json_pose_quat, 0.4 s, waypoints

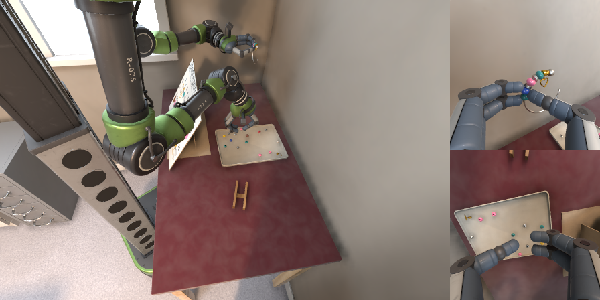R 394 -181 146, 0 0 -100, -82 57 0, 16, tips 0 -17 130, 12 16 130, -12 16 130. L 638 25 331, 59 -81 0, -79 -59 -17, 5, tips 0 12 128, 12 -11 130, -12 -10 130. Base. Camera -34 -595 732, 41 49 -77, 78 -62 2
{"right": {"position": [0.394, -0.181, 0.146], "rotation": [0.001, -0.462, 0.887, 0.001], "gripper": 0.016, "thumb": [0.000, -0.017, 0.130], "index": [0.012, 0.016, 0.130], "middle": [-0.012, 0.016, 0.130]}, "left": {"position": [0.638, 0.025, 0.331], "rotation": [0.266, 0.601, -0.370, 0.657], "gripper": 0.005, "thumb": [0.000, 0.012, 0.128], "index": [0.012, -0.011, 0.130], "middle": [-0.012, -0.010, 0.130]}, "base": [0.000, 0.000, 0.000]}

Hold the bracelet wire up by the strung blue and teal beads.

{"right": {"position": [0.393, -0.181, 0.146], "rotation": [0.000, -0.462, 0.887, 0.002], "index": [0.012, 0.016, 0.131]}, "left": {"position": [0.606, 0.059, 0.255], "rotation": [0.266, 0.602, -0.370, 0.656], "gripper": 0.000, "thumb": [0.000, 0.008, 0.126], "index": [0.012, -0.007, 0.128], "middle": [-0.012, -0.006, 0.128]}}
